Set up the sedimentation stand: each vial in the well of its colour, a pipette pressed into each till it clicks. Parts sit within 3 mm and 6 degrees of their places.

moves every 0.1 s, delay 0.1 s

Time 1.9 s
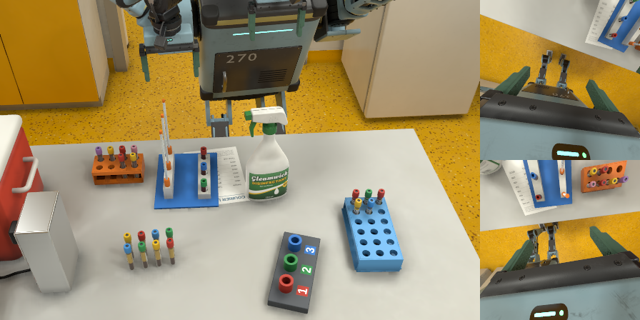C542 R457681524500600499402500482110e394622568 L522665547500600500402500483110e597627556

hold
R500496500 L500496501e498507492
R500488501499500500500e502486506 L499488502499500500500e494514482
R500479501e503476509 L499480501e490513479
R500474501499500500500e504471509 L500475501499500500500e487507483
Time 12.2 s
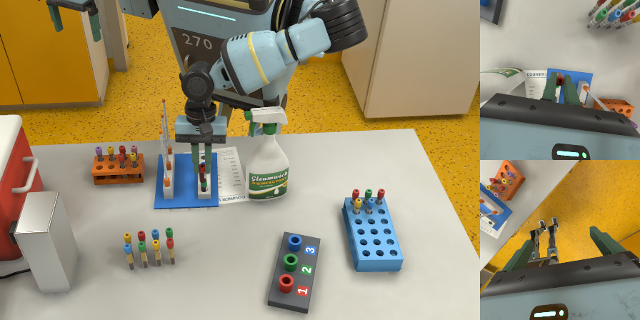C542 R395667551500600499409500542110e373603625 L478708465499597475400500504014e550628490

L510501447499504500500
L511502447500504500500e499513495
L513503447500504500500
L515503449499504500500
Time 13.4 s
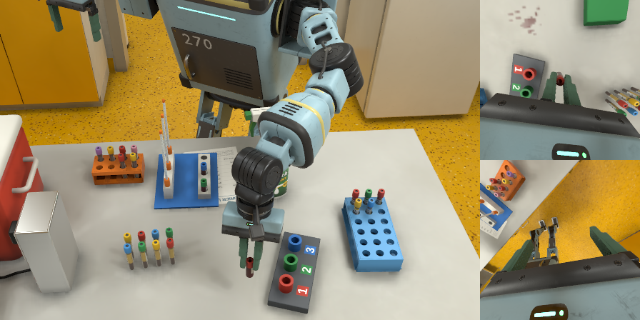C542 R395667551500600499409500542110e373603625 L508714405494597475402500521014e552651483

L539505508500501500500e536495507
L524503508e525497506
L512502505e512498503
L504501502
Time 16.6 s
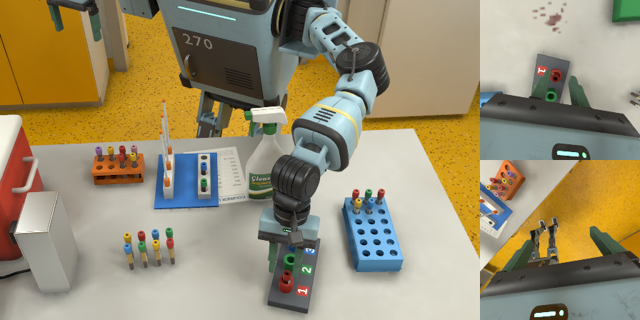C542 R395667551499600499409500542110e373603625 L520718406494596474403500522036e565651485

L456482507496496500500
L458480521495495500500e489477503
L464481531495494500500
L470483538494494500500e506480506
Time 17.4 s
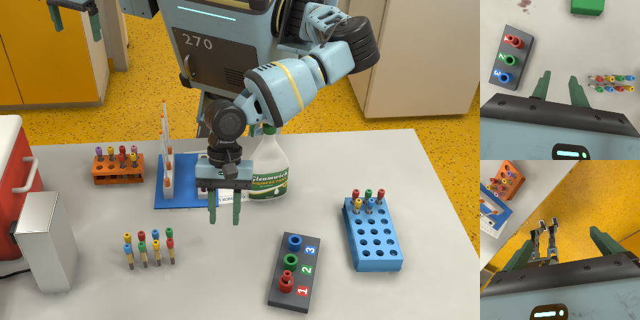C542 R395667551500600499409500542110e373603625 L491704429499591459400502506036e557637487

L483494548494494500500
L485497549494493500500
L486501550495493501500
L488506549495494501500e481488504
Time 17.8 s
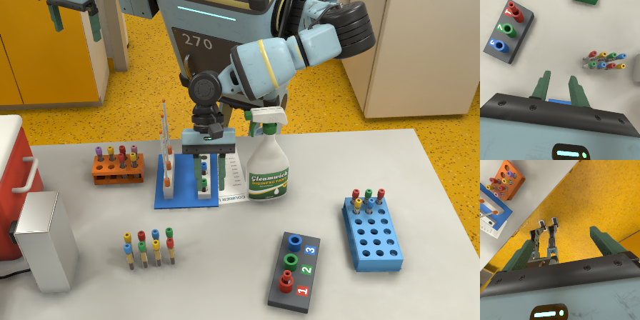C542 R395667551500600499409500542110e373603625 L483702451503587451400501497036e554630490

L489512548495494500500e473491503
L490521545495494500500e469499500
L492530540496495500500e467508497
L495534527498497500500e472515496
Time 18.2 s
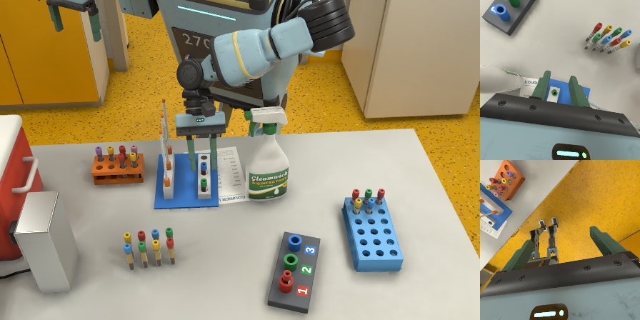C542 R395667551500600499409500542110e373603625 L478710471507583445401501488036e543627491

L497533515499498501500e477517496
L500527507
L500512502
L500505500
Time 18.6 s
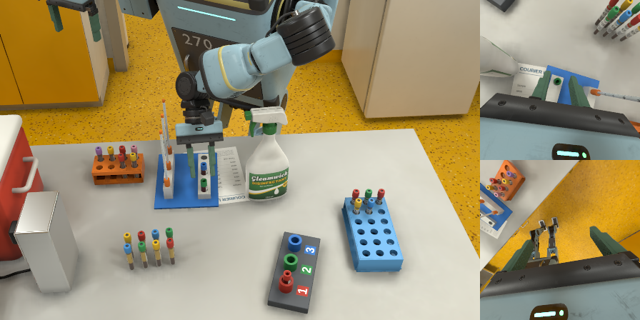C542 R395667551500600499409500542110e373603625 L477722477508582443401500485036e533633489

L500502500
hold
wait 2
L500509500
L501517500
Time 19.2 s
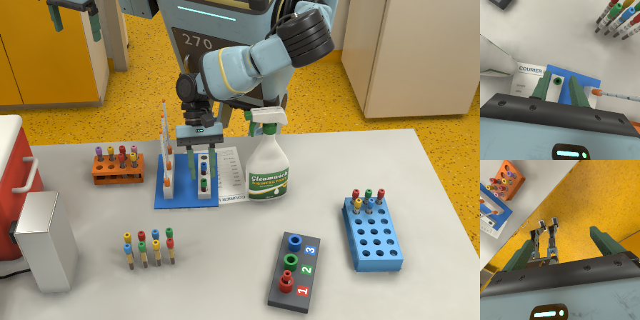C542 R395667551500600499409500542110e373603625 L477723477508582443401500486036e533634488

L501518500
L500513500500500500464
L500508501
hold
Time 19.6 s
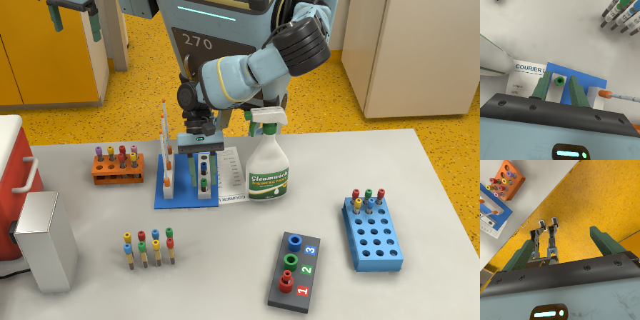C542 R395667551500600499409500542110e373603625 L477729477508582444401500485036e531638487

hold
L500500500
hold
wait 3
L500493500
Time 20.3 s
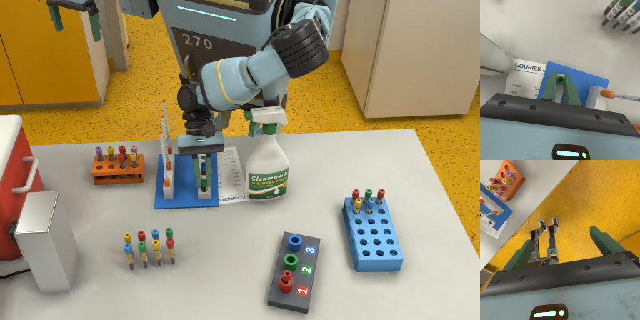C542 R395667551500600499409500542110e373603625 L477730477508582444401500485014e531639487

L500485500
L500476500
L500469498
L500461490e514475508
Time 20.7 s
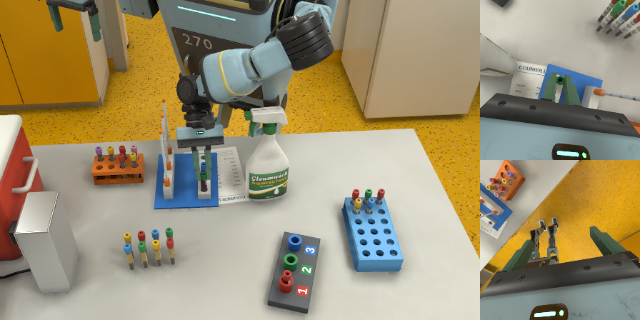C542 R395667551500600499409500542110e373603625 L477722477508582443401500486014e533635488

L501459481500501499500
L503464469500503499500
L505472460500504500500
L507478454500504501500
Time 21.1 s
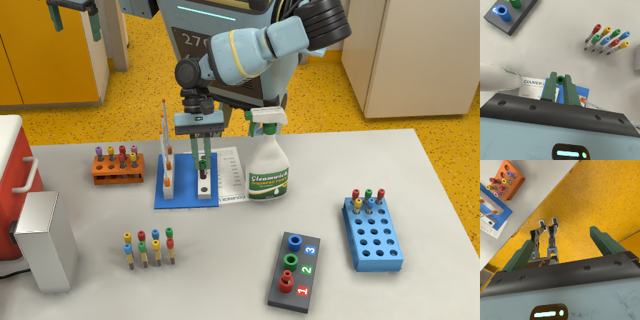C542 R395667551500600499409500542110e373603625 L478706467507582443401501488014e541626491

L509482451499505500500
L510487450499506500500
L511490450499506500500e519514495
L514494450500505500500e520518494
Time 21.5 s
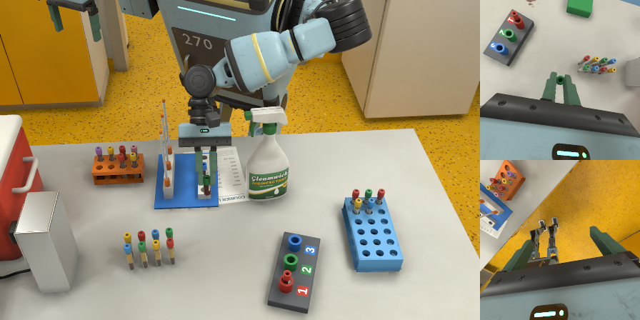C542 R395667551500600499409500542110e373603625 L483699446502582443400500496014e552627491

L517496451500505500500
L520499452499506500500
L523503455499506500500
L528508459500506500500
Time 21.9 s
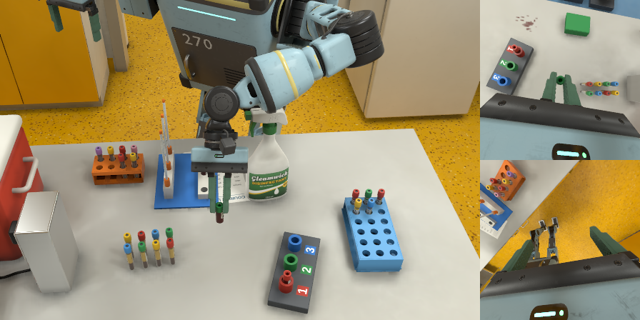C542 R395667551500600499409500542110e373603625 L491698425498582443400500504014e559634489

L534512464500506500500
L539517476499505500500
L543521487499504500500e535521505
L543523501500503500500
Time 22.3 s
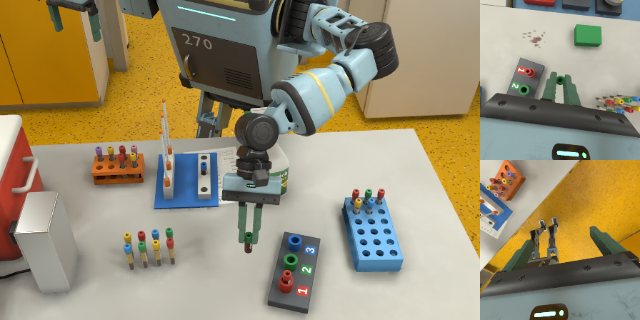C542 R395667551500600499409500542110e373603625 L507704412493582443401500512014e568641489

L542524511500502500500
L537522518500502500500
L529518519e534518515
L518511513
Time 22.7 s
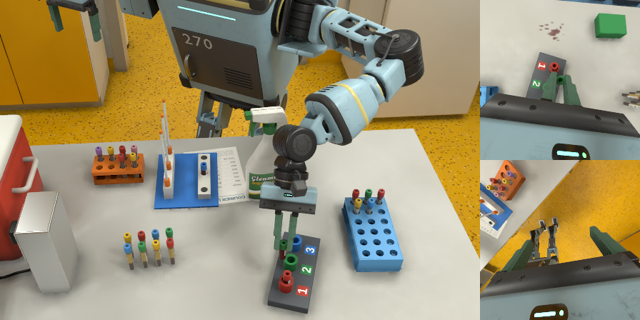C542 R395667551500600499409500542110e373603625 L524713417491582443401500516014e585648494

L509506507
L502501503
hold
hold
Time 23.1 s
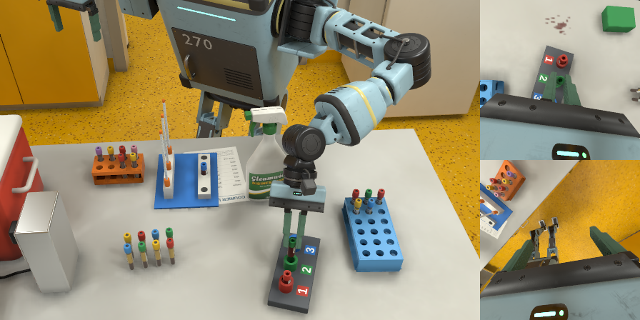C542 R395667551500600499409500542110e373603625 L527716420491582443401500516014e591652497

L501500500
hold
L500500500
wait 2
L500505500
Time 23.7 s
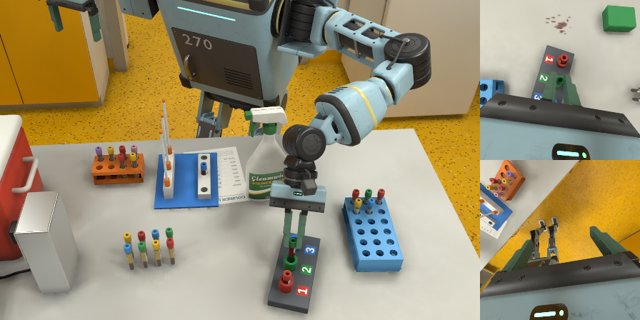C542 R395667551500600499409500542110e373603625 L528716420491582443401500516014e591652497

L500510499
L500513499
L500515499
L500517500
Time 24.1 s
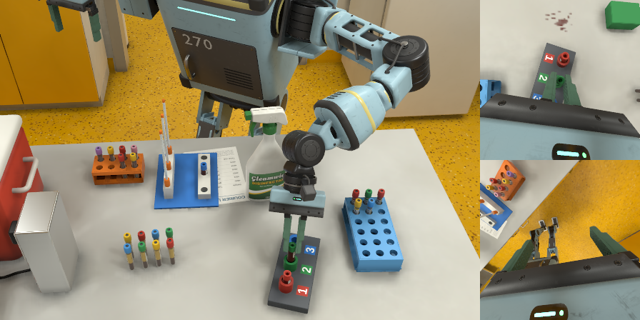C542 R395667551500600499409500542110e373603625 L528720419491582443401500516014e591654497

L500516500500500500521
L500510501
L500504501
hold
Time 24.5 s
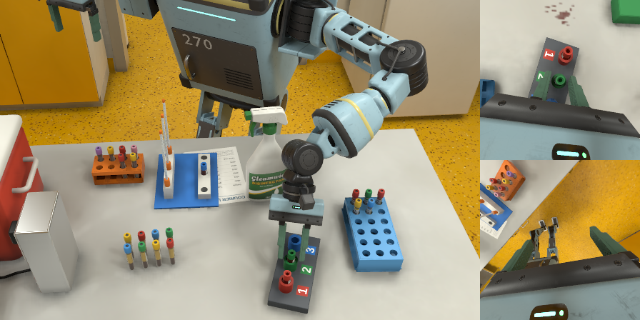C542 R395667551500600499409500542110e373603625 L527726419491582443401500515035e590656496

hold
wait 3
L500496500
L500491500
L499486500
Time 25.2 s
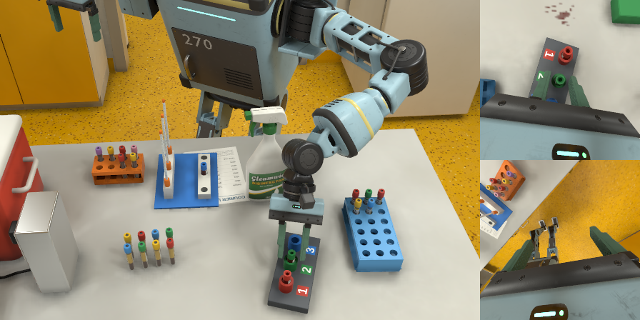C542 R395667551500600499409500542110e373603625 L528725419491582443401500515035e590656496

L498481499
L491476494
L483472491
L475467491500499500500e479482491
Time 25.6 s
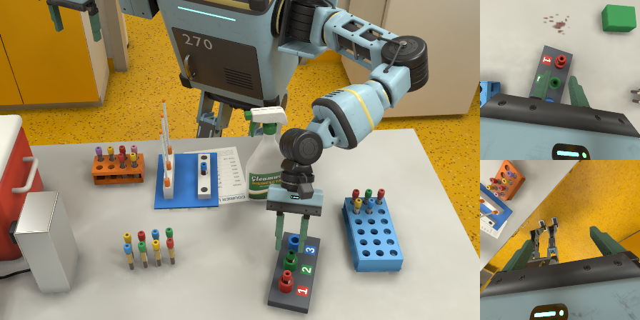C542 R395667551500600499409500542110e373603625 L525716418491582443401500516035e590653496

L470463494501498500500
L466462501501498500500
L464465510501498500500
L465470519502497500500
